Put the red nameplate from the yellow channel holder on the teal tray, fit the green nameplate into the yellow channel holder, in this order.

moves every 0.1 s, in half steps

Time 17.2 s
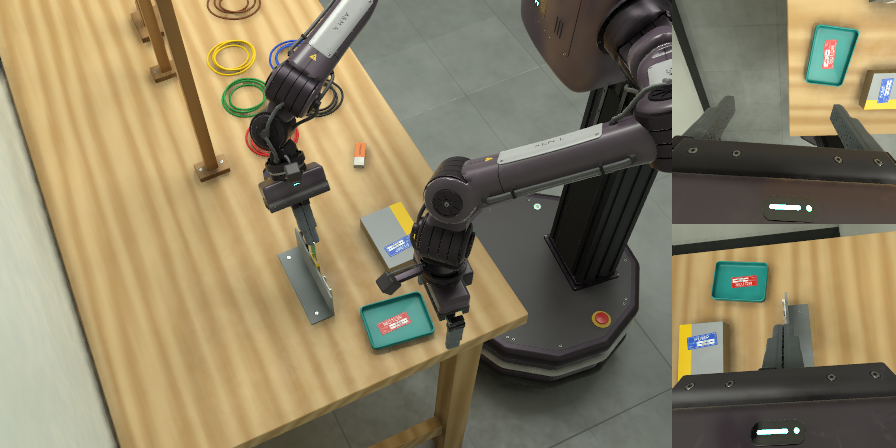C556 R476806448526579444409500459000e515730541 L528792404500600500470500595110e596688409

R504514505
R504518505
R504516505
R506508504
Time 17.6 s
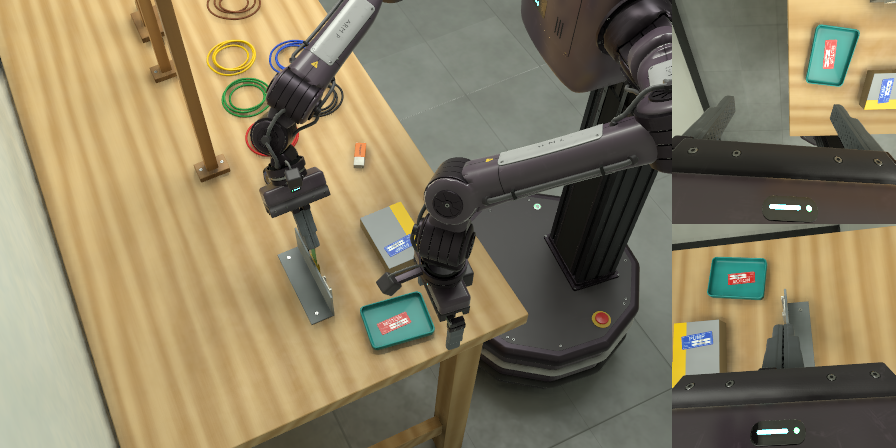C556 R476810448526579444409500459000e516733540 L529792404500600500470500595110e597688409

hold
hold
hold
R504512505
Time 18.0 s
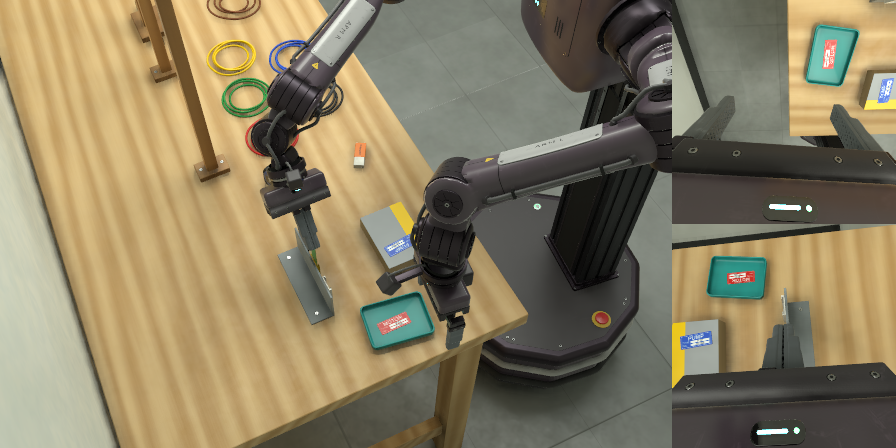C556 R476811448525579444409500459000e516733540 L528792404500600500470500595110e597688409

R504528505
R504536505
R503534503e519532483
R504526505
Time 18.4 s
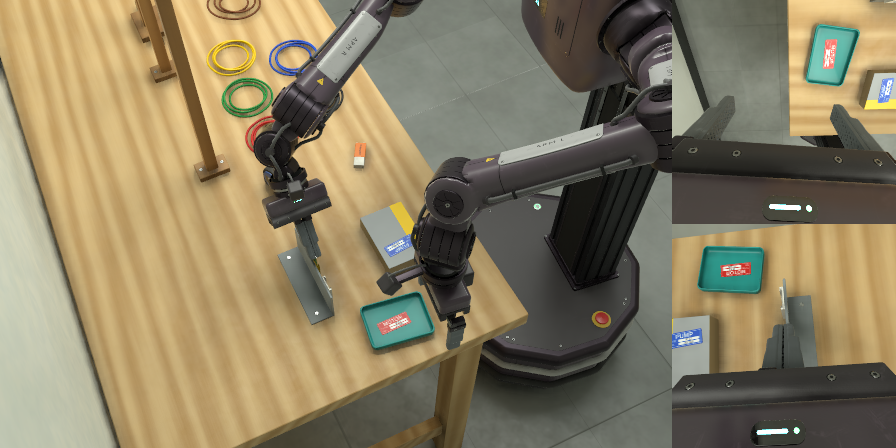C556 R476818447526579444409500459000e520738536 L529792404500600500470500595110e597688409

R504520505
R504510505
hold
hold
R504502505500500500520
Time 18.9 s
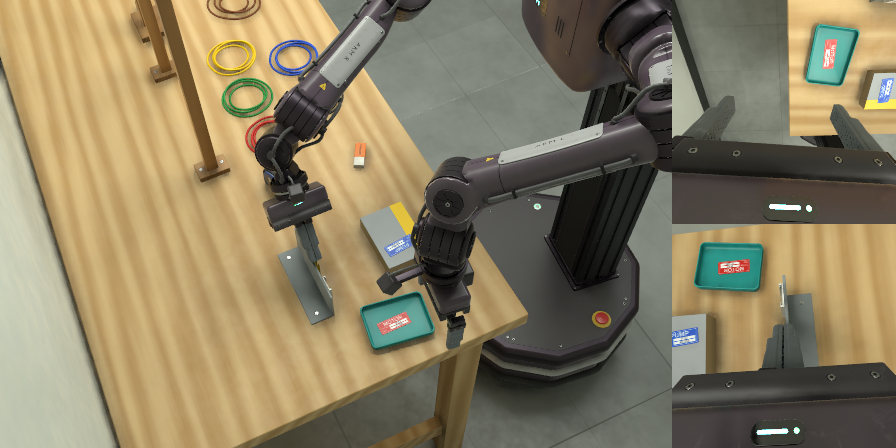C556 R476820447526579444409500459000e521740535 L529792404500600500470500595110e596688409

hold
hold
hold
hold
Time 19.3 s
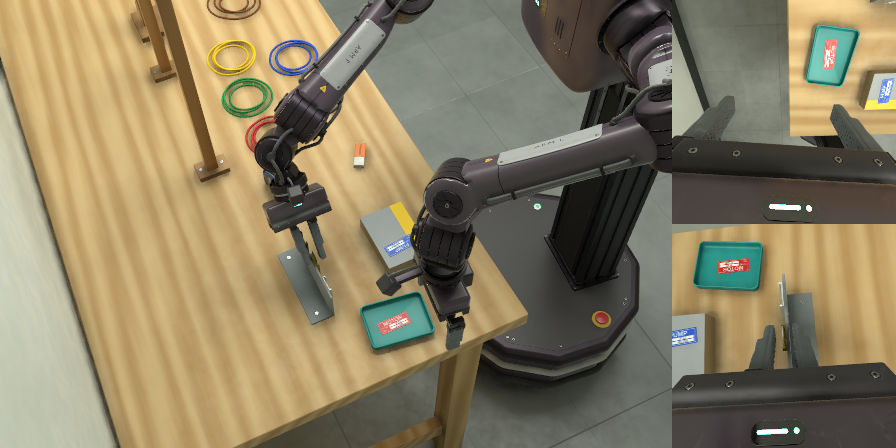C556 R476821447526579444409501458020e521741535 L528792404500600500469500595110e596688409

hold
R505486509
R505472509
R503454509
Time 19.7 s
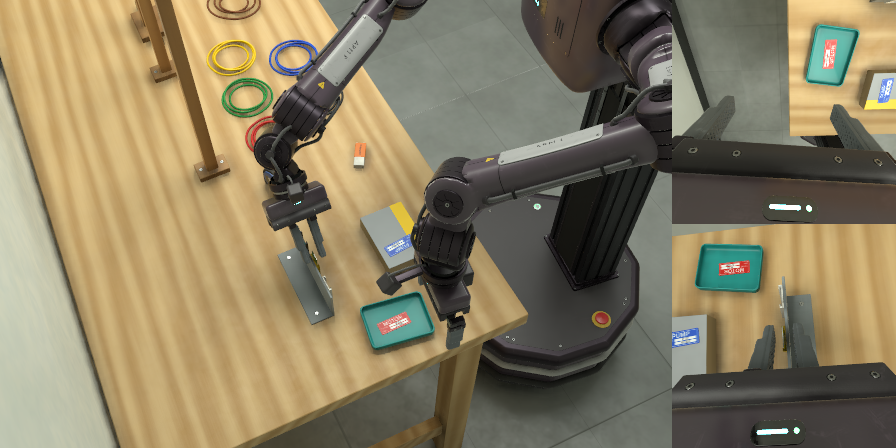C556 R476819447526579444409500458020e520739536 L529792404500600500470500595110e597688409

R502436516
R497422522
R495418527
R497428527500500500500
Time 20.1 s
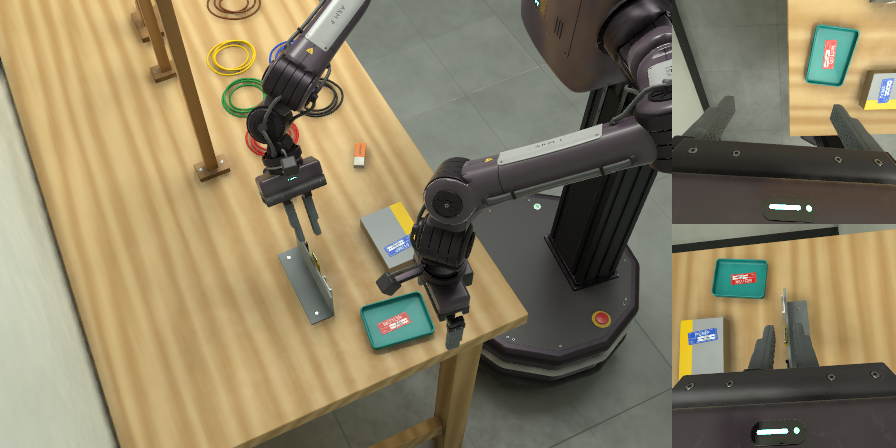C556 R475803451525579444409500459020e512727546 L528792404500600500470500595110e597688409

R499448522
R498468513
hold
hold
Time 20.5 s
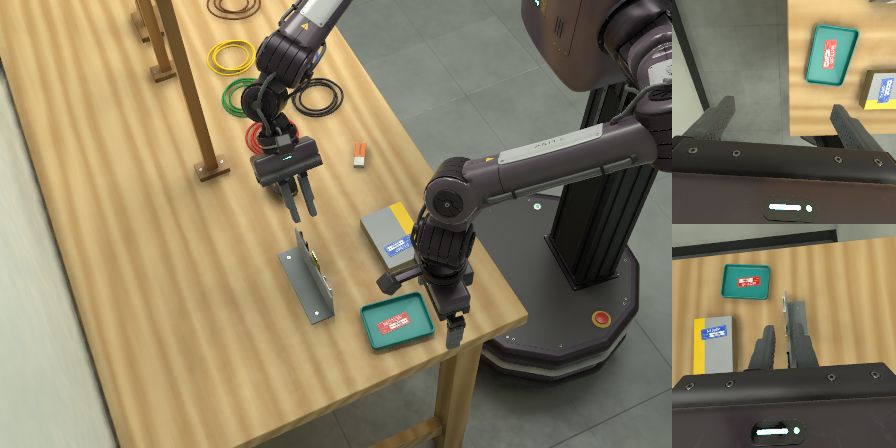C556 R474795453525579444409500459020e511722549 L529792404500600500470500595110e597688409

R506500504
hold
hold
hold
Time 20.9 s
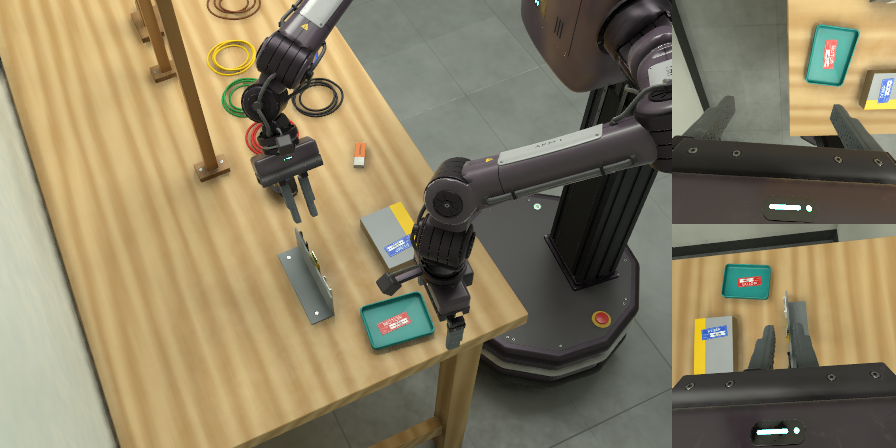C556 R474795453526579444409500459020e511722549 L529792404500600500470500595110e597688409

hold
hold
hold
hold
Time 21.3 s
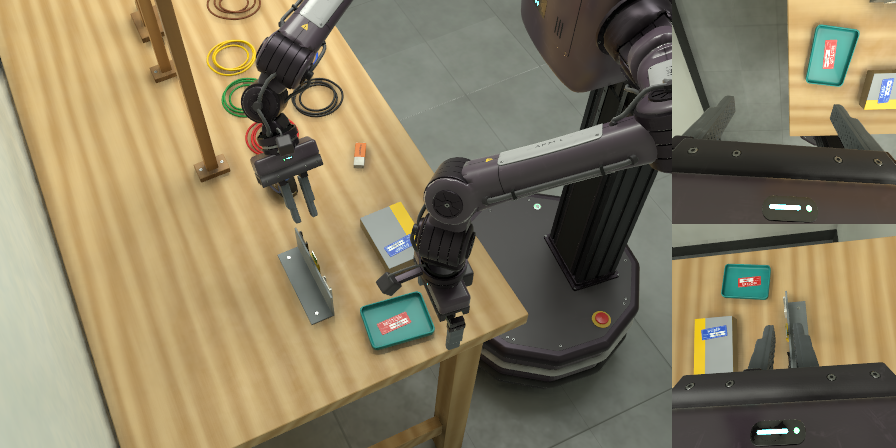C556 R474795453526579444409500459020e511722549 L528792404500600500470500595110e597688409

hold
hold
hold
hold
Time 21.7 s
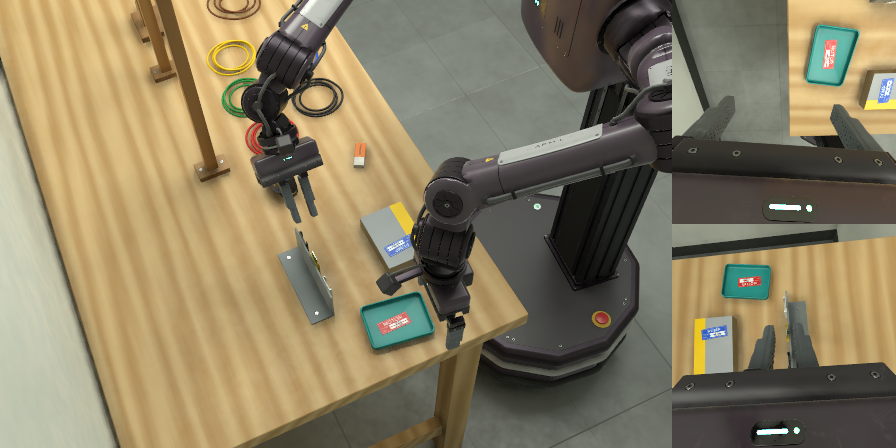C556 R474795453526579444409500459020e511722549 L528792404500600500470500595110e597688409

done
